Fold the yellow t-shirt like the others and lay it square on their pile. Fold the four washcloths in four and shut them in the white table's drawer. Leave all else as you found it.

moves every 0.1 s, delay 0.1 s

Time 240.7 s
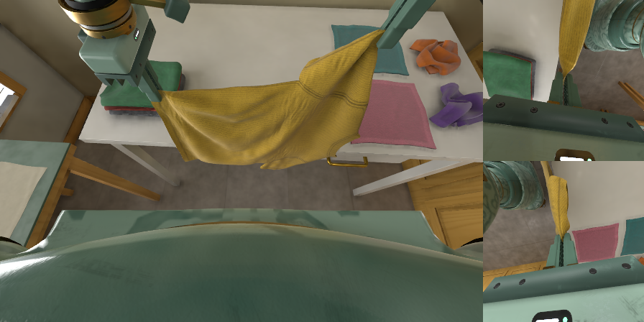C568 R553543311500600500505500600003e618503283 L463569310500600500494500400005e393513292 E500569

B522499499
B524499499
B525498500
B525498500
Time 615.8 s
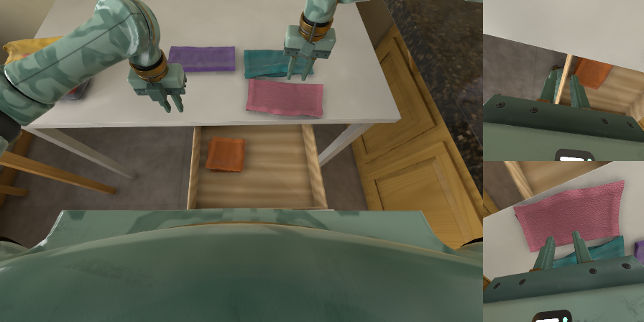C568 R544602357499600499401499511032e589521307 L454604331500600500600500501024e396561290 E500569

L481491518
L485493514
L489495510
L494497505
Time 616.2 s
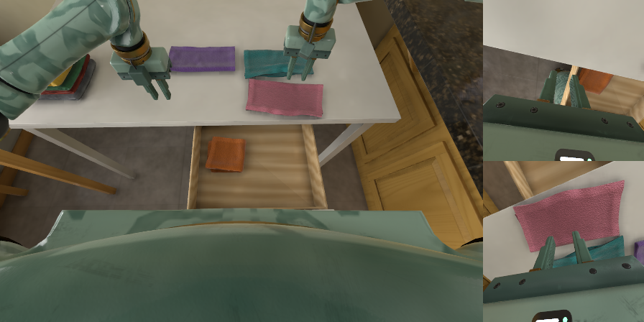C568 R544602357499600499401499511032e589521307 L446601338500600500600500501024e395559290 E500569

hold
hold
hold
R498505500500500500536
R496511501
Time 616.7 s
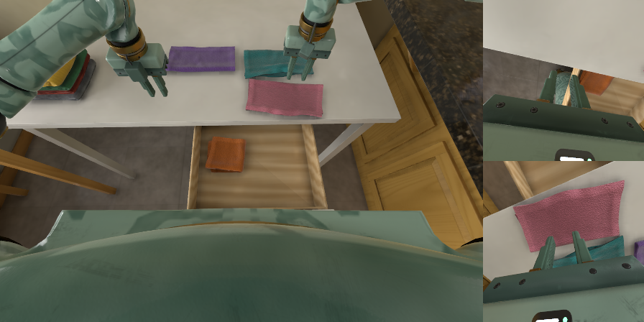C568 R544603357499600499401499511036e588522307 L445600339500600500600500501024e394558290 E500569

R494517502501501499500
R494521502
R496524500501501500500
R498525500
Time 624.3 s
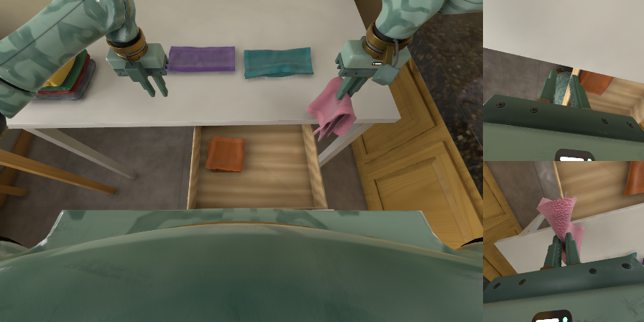C568 R570592327500600500400500501009e621513283 L445600339500600500600500501024e395558290 E500569

R520511480500498500500e522517479
R518513480500498500500e518516481
R515518482
R512521485
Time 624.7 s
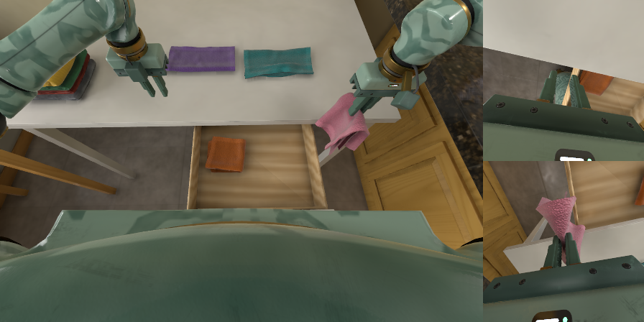C568 R578598319500600500400500499009e629519274 L445600339500600500600500501024e394558290 E500569

R508518489e507515492
R505513493e505514495
R502507497
hold
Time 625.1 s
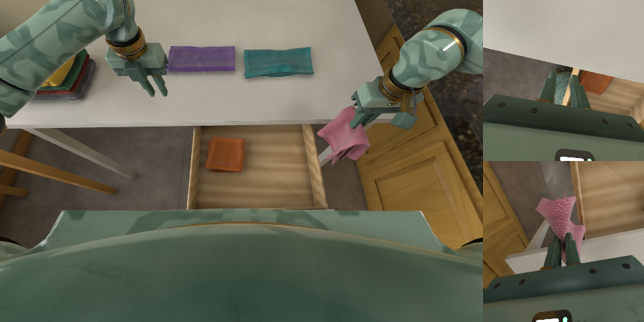C568 R580604316500600500400500499009e632523272 L445599339500600500600500501024e394558290 E500569

R500499499
R500499499500499500500 L500500499
hold
hold
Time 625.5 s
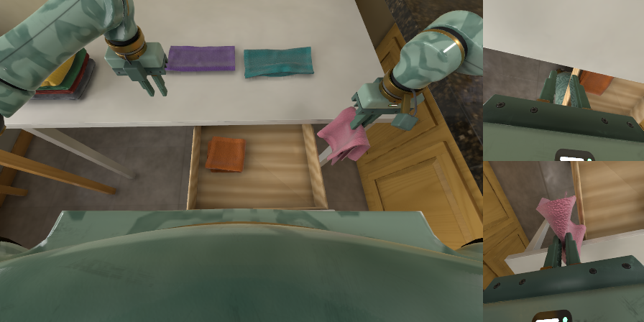C568 R580604316500600500400500499009e632523272 L445599339500600500600500501024e394558290 E500569

hold
hold
hold
hold
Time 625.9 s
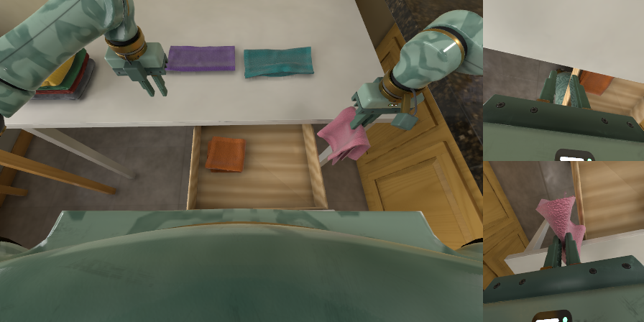C568 R580604316500600500400500499009e632523272 L445599339500600500600500501024e394558290 E500569

hold
hold
hold
hold
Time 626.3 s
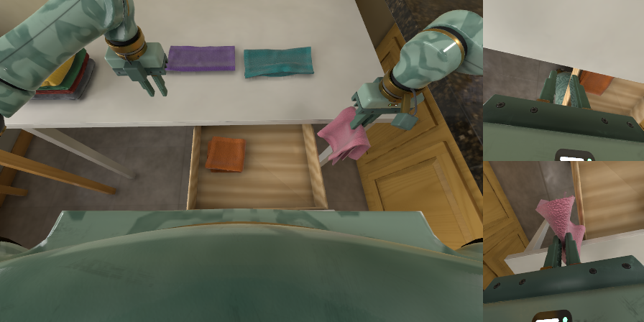C568 R580604316500600500400500499009e632523272 L445599339500600500600500501024e394558290 E500569

hold
hold
hold
hold
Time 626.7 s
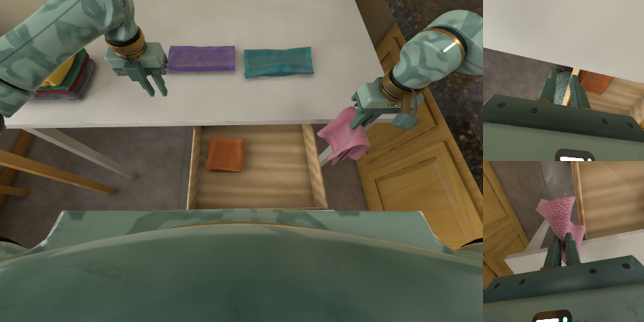C568 R580604316500600500400500499009e632523272 L445599339500600500600500501024e394558290 E500569

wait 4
R502505499
R503510500
R504516500
R502520500
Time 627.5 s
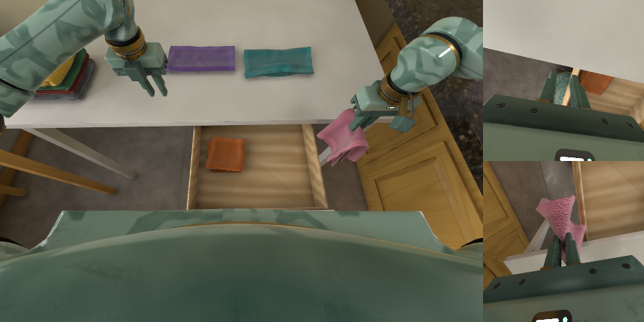C568 R581608316500600500400500498009e632525272 L445599339500600500600500501024e394558290 E500569

R498521500
R493519500
R487516501500500499500
R483512501500500498500
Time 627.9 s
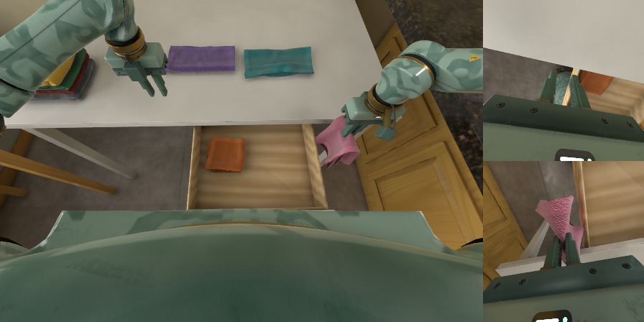C568 R578616316501600500400501499009e629528277 L445599339500600500600500501024e394558290 E500569

R480507500500500496500
R479505500500500495500
R479505500501499494500
R480505500501499493500
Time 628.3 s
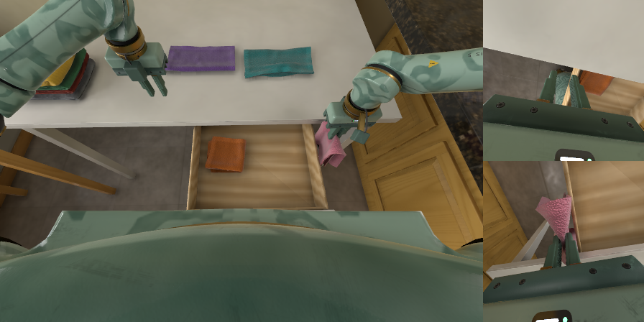C568 R570619317508600500400508499009e621529287 L445599339500600500600500501024e394558290 E500569

R481506499500500492500
R481507499500500492500
R481508499500500492500
R482509499500500491500
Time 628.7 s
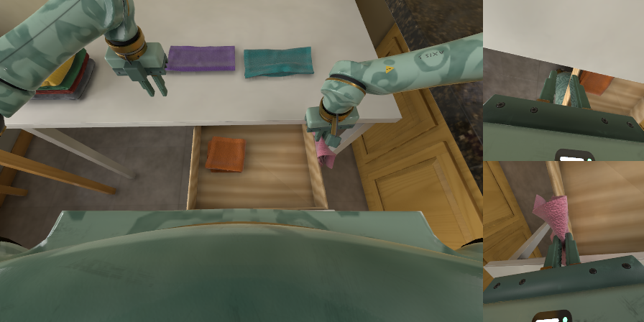C568 R561623316519598500402519499009e609531297 L445599339500600500600500501024e394558290 E500569

R482510499500500491500
R482511500500500491500
R483511500500500491500
R484512499500500492500
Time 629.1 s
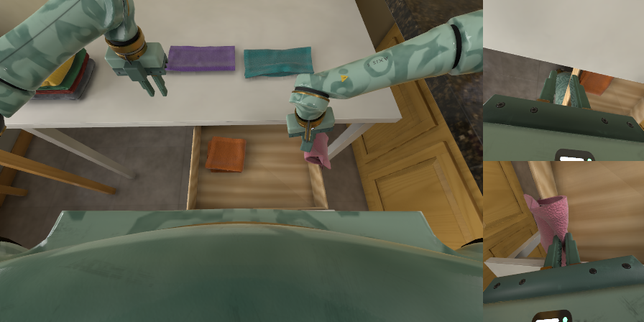C568 R554627316532595499405532499009e594534306 L445599339500600500600500501024e394558290 E500569

R485513499500499492500
R486514500500499491500
R487515500500500490500
R487515499500500490500
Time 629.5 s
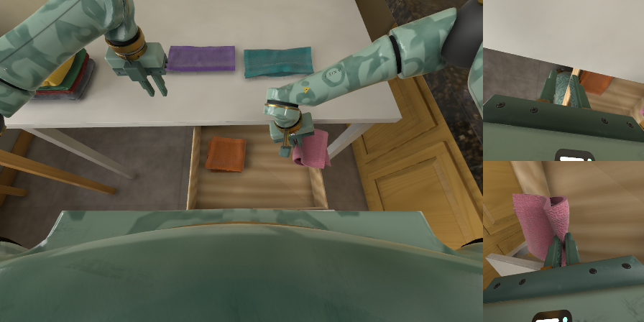C568 R548634316545589499411545498009e579539310 L445599339500600500600500501024e394558290 E500569

R486514499501500492500
R485514499501500493500
R485514500500500493500
R485515499500500494500
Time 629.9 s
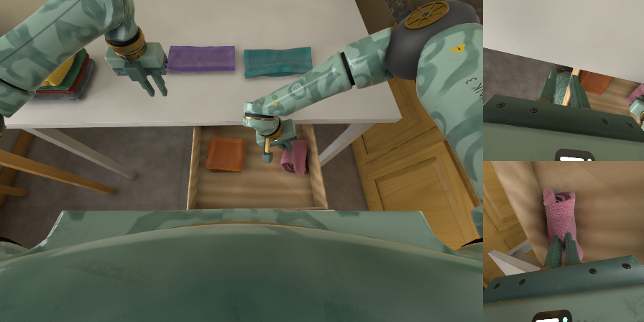C568 R541640316555584499416555499008e565546311 L445599339500600500600500501024e394558290 E500569

R485516499500500496500
R485516500
R485516500
R485515499
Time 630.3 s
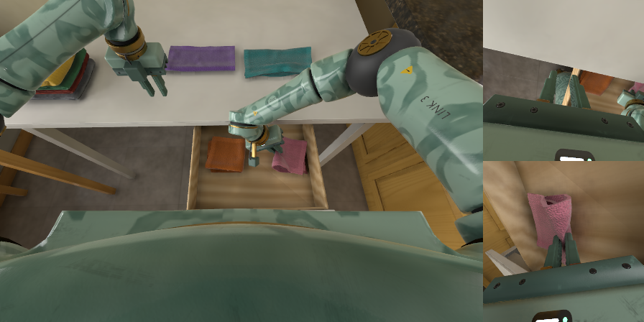C568 R535647316558582499418558499008e555553309 L445599339500600500600500501024e394558290 E500569

R488512499
R491508499
R496504499
hold
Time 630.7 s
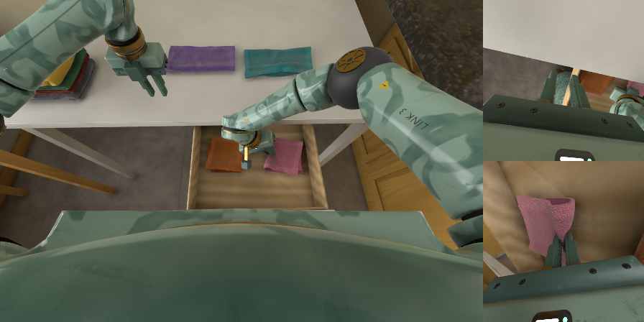C568 R531651316558582499418558499008e551557307 L445599339500600500600500501024e394558290 E500569

R500500500
hold
R500500500500500500518
hold
hold
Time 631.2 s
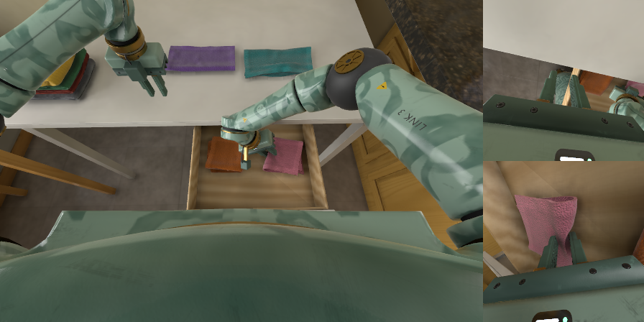C568 R531651316558582499418558499026e551557307 L445599339500600500600500501024e394558290 E500569

hold
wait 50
R495499499500500501500
R488499499500499502500
R481498499501499504500
